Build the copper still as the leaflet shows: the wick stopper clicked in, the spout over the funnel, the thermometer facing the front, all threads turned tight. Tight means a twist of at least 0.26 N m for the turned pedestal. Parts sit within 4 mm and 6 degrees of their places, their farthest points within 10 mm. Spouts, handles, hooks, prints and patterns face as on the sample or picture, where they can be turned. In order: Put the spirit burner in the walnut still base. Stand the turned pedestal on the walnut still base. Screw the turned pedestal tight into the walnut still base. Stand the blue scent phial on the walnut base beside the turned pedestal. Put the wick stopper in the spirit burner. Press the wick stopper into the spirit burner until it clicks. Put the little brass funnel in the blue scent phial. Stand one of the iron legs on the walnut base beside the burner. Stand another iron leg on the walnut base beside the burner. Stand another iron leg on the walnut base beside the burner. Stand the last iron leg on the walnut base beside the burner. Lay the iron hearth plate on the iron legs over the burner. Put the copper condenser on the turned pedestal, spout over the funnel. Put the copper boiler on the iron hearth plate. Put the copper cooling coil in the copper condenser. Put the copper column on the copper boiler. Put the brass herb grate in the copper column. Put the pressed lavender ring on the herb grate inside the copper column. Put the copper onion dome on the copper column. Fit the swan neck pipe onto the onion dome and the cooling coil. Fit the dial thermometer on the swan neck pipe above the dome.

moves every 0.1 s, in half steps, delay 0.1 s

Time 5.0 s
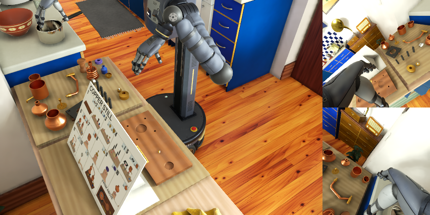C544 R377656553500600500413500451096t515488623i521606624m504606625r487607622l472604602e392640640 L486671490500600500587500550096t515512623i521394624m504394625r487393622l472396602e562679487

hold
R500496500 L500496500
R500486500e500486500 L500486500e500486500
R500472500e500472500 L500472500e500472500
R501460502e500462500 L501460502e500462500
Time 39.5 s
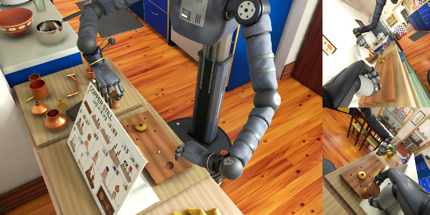C544 R454691466500600501573501432039t515519624i524573625m506572625r490543556l478542551e423647558 L523721413463587533565550443005t515463624i521444625m504444626r488443622l473441609e598678444

R578518428498486501500 L500518500
R578520428498486501500e541506410 L501518502
R579524429498486501500 L501516502
R577526430498488501500 L502514499
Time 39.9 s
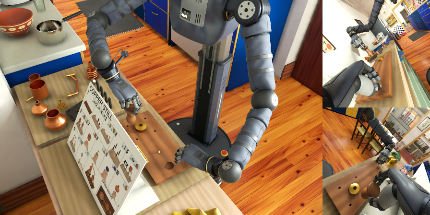C544 R472696450500600501580500441039t515519624i524573625m506572625r490543556l478542551e431650538 L523726413463587533565550443005t515463624i521444625m504444626r488443622l473441609e596678444

R576532433499488498500 L502510499
R571534436499488498500 L500508500
R562536444498490501500
R552534450498492501500
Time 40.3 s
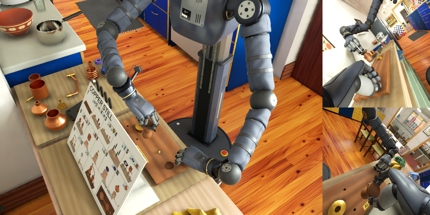C544 R488702435501600501586500449039t515519624i524573625m506572625r490543556l478542551e445653521 L524728413463587533565550443003t516462624i521444625m504444626r488443622l473441609e594678444

R540532462 Lt499502501
R527526472500496500500e535492469
R512516486e516488481 Lt499503501
Lt499504501
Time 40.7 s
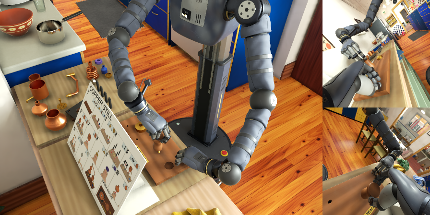C544 R498710427500600501588500453039t515519624i524573625m506572625r490543556l478542551e457653511 L524728413463587533565550443002t515461624i521444625m504444626r488443622l473441609e594678444

hold
hold
L498504501t500505501
L497508502
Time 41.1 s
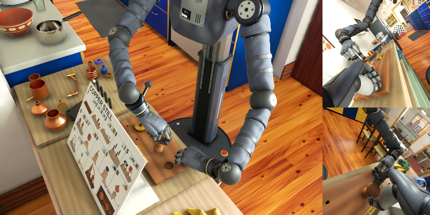C544 R498710426500600501588500453039t515519624i524573625m506572625r490543556l478542551e457652510 L524728413463587533565550443003t515461624i521444625m504444626r488443622l473441609e594678444

L496512505
L496514505t499506501
L497516507
L496514505t499509502
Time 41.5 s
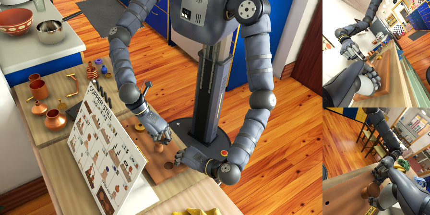C544 R498710426500600500588500453039t515519624i524573625m506572625r490543556l478542551e457652510 L523729413462587533565550443000t515458623i521444625m504444626r488443622l473441609e594678444

Lt499511503
L498510504t499513504
Lt499514504
Lt499515504
R499502498499500498500 L498514504t499516504
R500506496500500496500e501498497 L496518505t498517504
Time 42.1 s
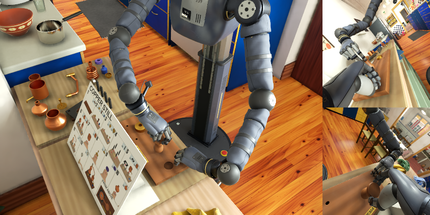C544 R498710426500600500588500453039t515519624i524573625m506572625r490543556l478542551e457652510 L523729414462587533565550443000t516458623i521444625m504444626r488443622l473441609e594679444

R500510496e501494497 L497518507t498518504
R498510497e500492496 L497520507t498519504
R499510498e499494498 Lt498520504
R498510497i498488498m501491498e499496498 L497520507t498522505
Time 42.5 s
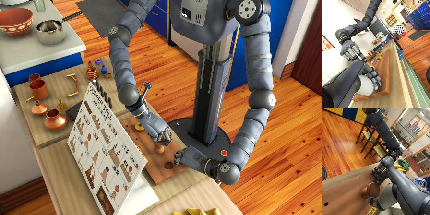C544 R498712426502600500588499453039t515519624i524573625m506572625r490543556l478542551e457651510 L523729414462587533565550443000t516457622i521444625m504444626r488443622l473441609e593679444

R499510498e500496496 Lt498523505
R499510498e501496497 Lt498524505
R498510497e502498499 Lt498525504
R498510497 Lt497526504
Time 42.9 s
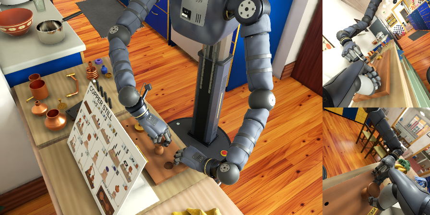C544 R498713426502600500588499453039t515518624i524573626m506573625r490543556l478542551e457650509 L522729414462587533565550443000t516458623i521444625m504444626r488443622l473441609e593678444

R499508498 Lt497527504
Lt497527504
Lt498527504
Lt498528504
R499508498501504502500t502523495i498488497m500491497
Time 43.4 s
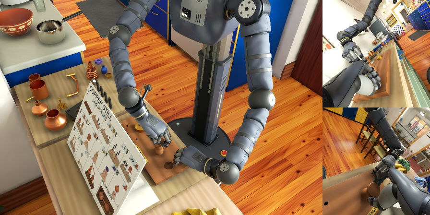C544 R498714426502600500588498453039t515518624i524573626m506572625r490543556l478542551e457650509 L522729414462587533565550443000t515459623i521444625m504444626r488443622l473441609e593679444

R499508498503520501500 Lt497529504
R499510498503540501500t502524494m500490497
R499510498502552499500 Lt497530504
R499510498502558499500
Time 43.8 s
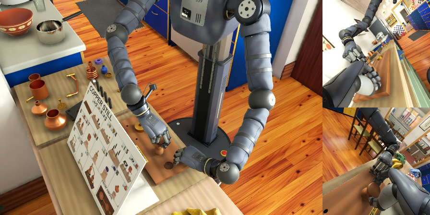C544 R498714426501600500577499436039t514518624i524572625m506572625r490543556l478542551e454650511 L522729414462586533565550443002t515460624i521444625m504444626r488443622l473441609e593679444

R498510497503558501500
R498510497503554501500t505524495 Lt498529503
R499508498502554499500 Lt498530503
R499510498502558499500
